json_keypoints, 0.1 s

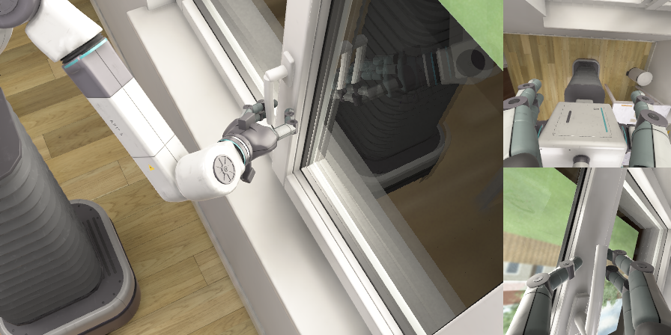R 625 -398 1328, 80 45 -39, -57 77 -28, 21, tips 0 -15 146, 12 28 150, -12 17 147. L 341 0 1584, 0 0 -100, 0 -100 0, 126, tips 0 75 145, 12 -74 147, -12 -74 147. Camera 298 -892 2173, 24 43 -87, 89 -46 2
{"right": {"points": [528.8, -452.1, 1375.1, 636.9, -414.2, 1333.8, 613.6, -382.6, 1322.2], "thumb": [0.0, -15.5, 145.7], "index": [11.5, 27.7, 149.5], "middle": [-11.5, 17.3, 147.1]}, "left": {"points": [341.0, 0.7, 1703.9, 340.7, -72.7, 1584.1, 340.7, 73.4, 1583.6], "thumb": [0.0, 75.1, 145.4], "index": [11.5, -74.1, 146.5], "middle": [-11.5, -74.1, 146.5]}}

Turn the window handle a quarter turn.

{"right": {"points": [526.1, -476.7, 1389.0, 631.6, -437.6, 1345.3, 617.0, -419.4, 1334.0], "thumb": [0.0, -15.7, 145.3], "index": [11.5, 7.1, 144.5], "middle": [-11.5, 13.1, 146.4]}, "left": {"points": [340.3, -4.1, 1704.0, 340.1, -77.1, 1584.0, 340.2, 69.0, 1584.0]}}
